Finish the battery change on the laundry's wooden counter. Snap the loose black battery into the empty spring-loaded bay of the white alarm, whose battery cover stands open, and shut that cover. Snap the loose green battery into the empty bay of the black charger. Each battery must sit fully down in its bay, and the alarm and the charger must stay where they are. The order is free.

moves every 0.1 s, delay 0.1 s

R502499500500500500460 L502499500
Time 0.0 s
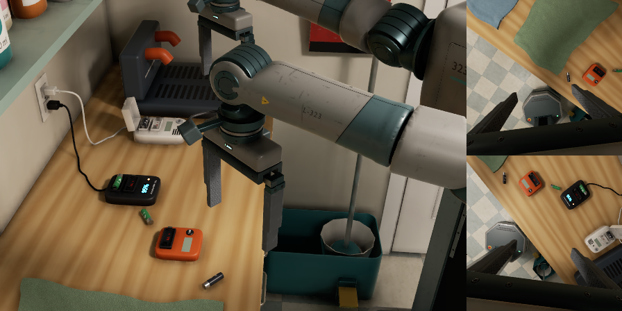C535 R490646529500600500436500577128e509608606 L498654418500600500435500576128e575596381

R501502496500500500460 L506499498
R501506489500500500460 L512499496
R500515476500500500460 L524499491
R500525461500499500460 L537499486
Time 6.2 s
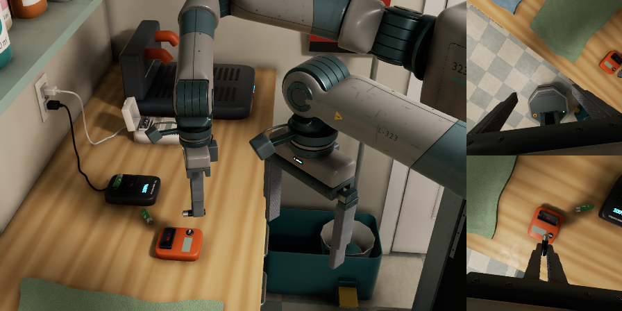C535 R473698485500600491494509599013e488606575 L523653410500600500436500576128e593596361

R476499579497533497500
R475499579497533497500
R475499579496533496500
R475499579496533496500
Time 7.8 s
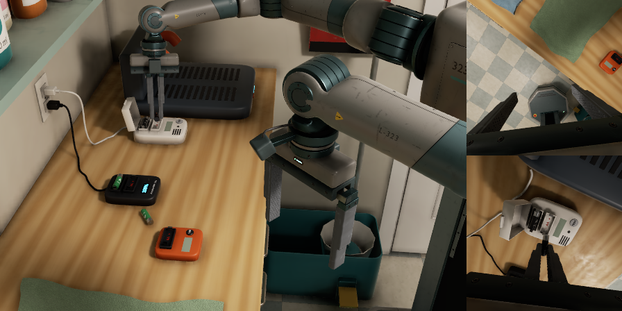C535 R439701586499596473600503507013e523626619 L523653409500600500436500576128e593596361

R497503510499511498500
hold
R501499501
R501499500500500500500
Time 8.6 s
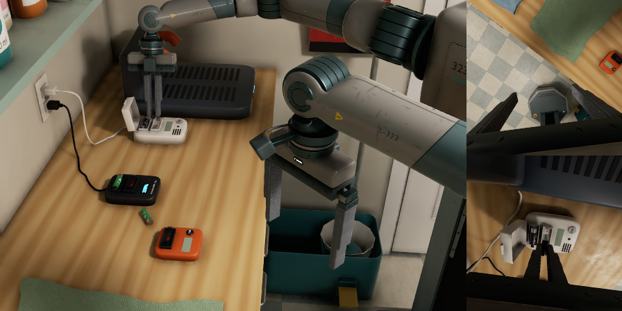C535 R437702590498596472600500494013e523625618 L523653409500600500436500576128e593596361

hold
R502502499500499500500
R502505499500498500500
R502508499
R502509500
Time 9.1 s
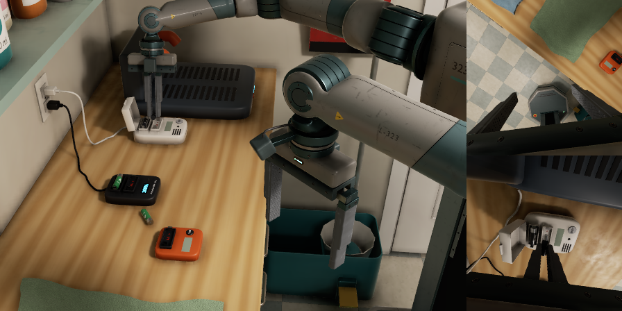C535 R437704589499596472600500496013e522625618 L523653409500600500436500576128e593596361

R502507501
R502505501
R502503502501499501500
R502502503
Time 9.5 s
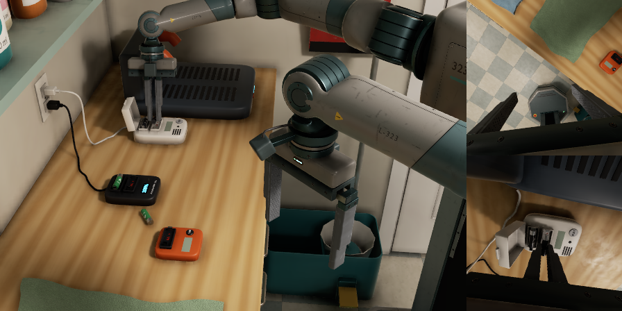C535 R438706590499596472600500496013e522625618 L523653409500600500436500576128e593596361

R502501503503500500500
R502500502505500500500
R502501500508500499500
R502503500510500499500
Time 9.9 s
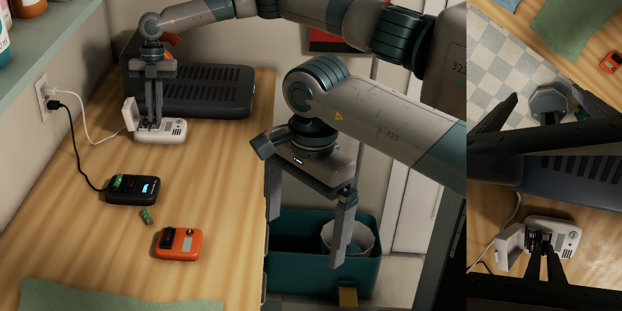C535 R438707591499597476600500496013e522624617 L523653409500600500436500576128e593596361

R502505499511500499500
R501506499512500500500
R501507499511500500500
R501508499510500500500
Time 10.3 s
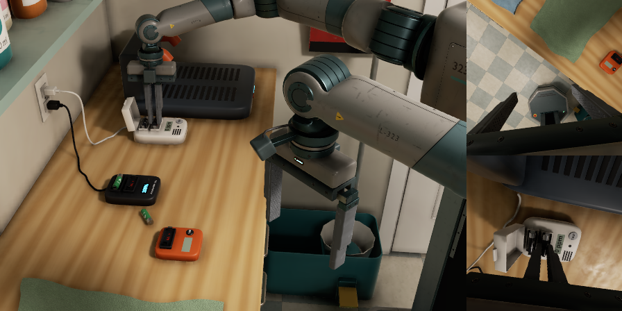C535 R438709590500599489600500496013e519623616 L523653409500600500436500576128e593596361

R502508500508500500500
R502508500506500500500
R502508500
R502507500501500499500
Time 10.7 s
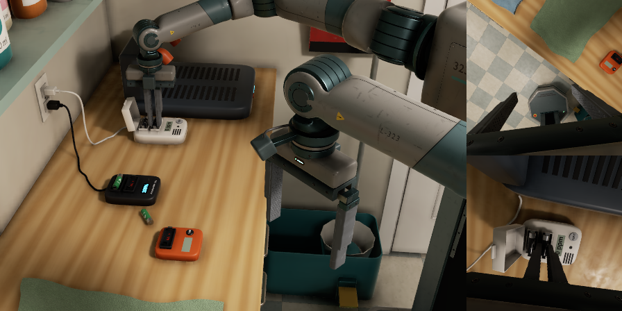C535 R438710590499600499600501496013e517622614 L523653409500600500436500576128e592596361

hold
hold
R502506500
R502503500
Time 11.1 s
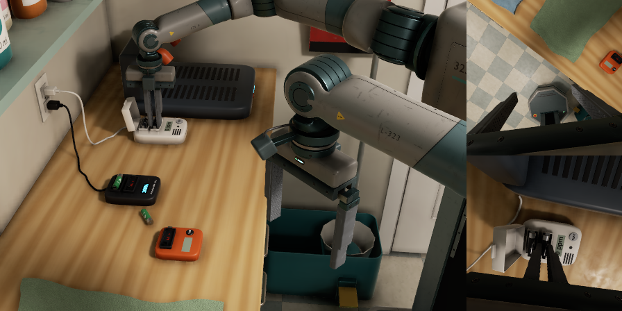C535 R438710590500600500600500496013e517622614 L523653409500600500436500576128e592596361

R501499500
R501498500
R501498500500500500510
R502498500500500501509
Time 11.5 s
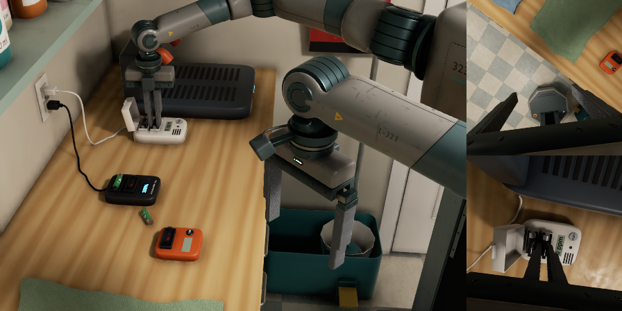C535 R437710590501600500600499496020e517622614 L523653409500600500435500576128e593596361

hold
R502498499
R501497499
R501493500
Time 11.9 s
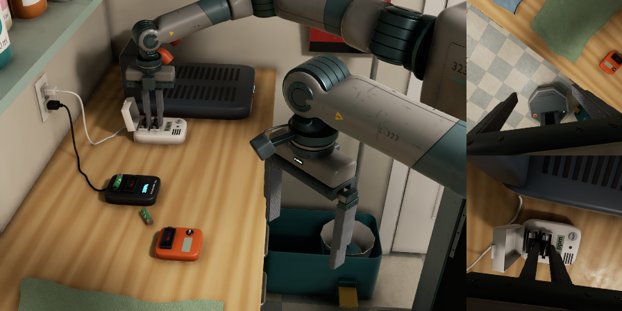C535 R437710590500600500600500496022e518622614 L523653409500600500435500576128e593596361

R500486502
R497474504
R491462506500501501500
R481454505501501503500
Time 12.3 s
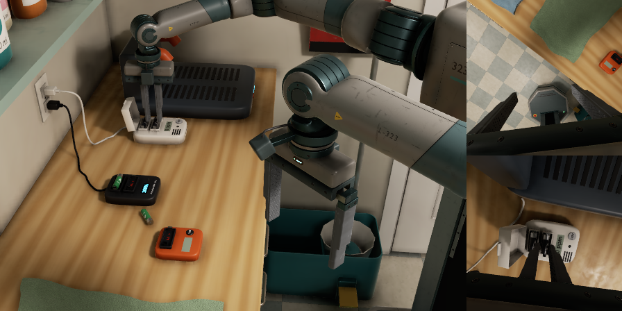C535 R435701592499600499600501495022e518622615 L523653409500600500436500576128e593596361

R471453504501501504478
R459460503501500505500
R451472504501500506500
R449488503501500506500
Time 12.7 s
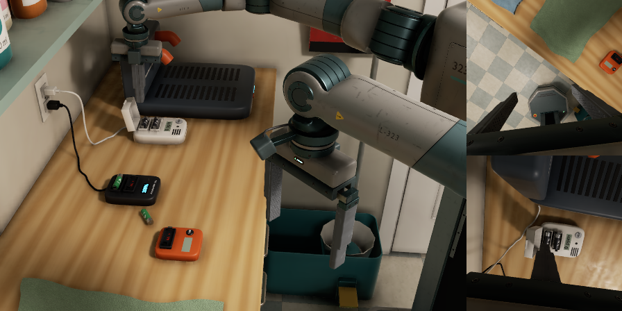C535 R421689593494600500600506495000e511618609 L523653409500600500435500576128e593596361

R455503503501500505500
R468516502
R482524502
R493524501500500502500
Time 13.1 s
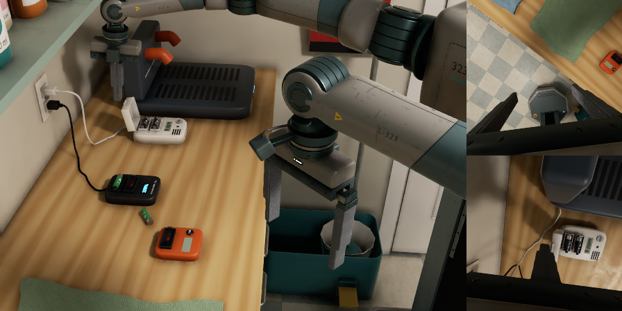C535 R410695593491600501599509495000e502616599 L523653409500600500436500576128e593596361

R499519501
R501510500
R502504500
R502500499
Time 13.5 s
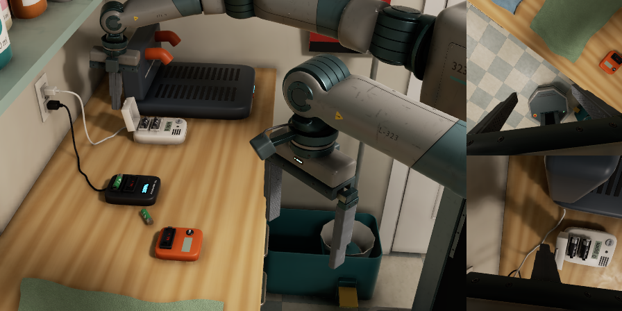C535 R410699594490599500599510495000e501617598 L523653409500600500436500576128e593596361

hold
hold
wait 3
R503498499
hold
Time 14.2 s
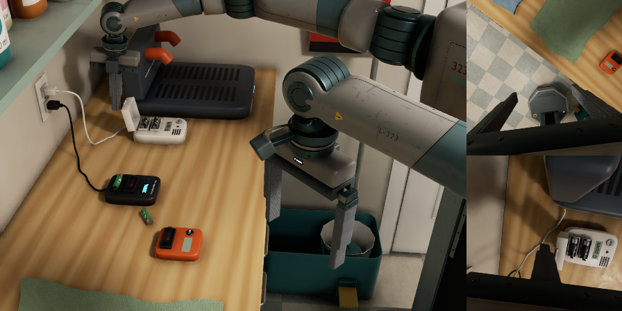C535 R410699593490599500599510495000e502617598 L523653409500600500435500576128e593596361

hold
hold
R507496500
R512494500
R521491499
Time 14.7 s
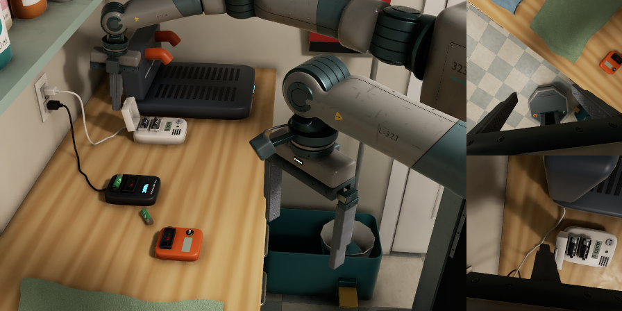C535 R411698593490599500599510495000e503617600 L523653409500600500436500576128e593596361

R528489499500500499500
R534490498500500498500
R538494498500500497500
R539501497500500497500
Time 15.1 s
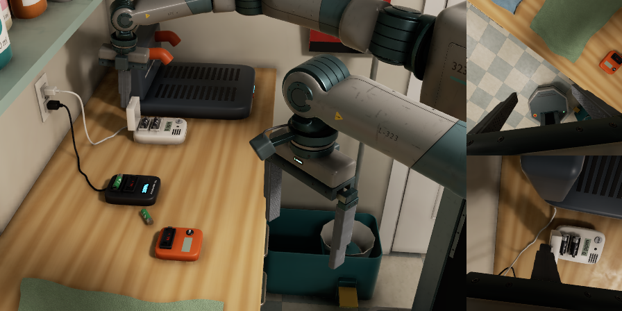C535 R420696593491600501599509495000e511618609 L523653409500600500436500576128e593596361

R539508497500500496500
R535514498500500496500
R531518498499500496500
R524519499499500496500
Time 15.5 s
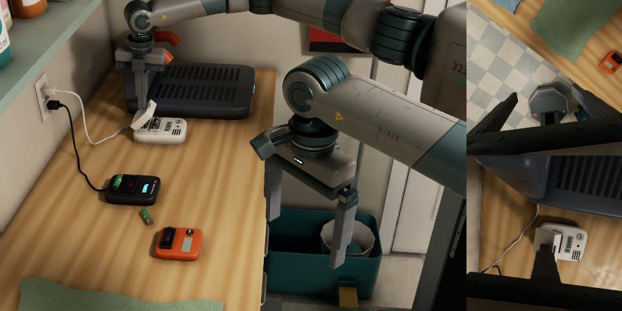C535 R431699592494600501600506495000e518621615 L523653409500600500436500576128e593596361

R518517499499500496500
R512514499
R509512499500500498500
R505511499
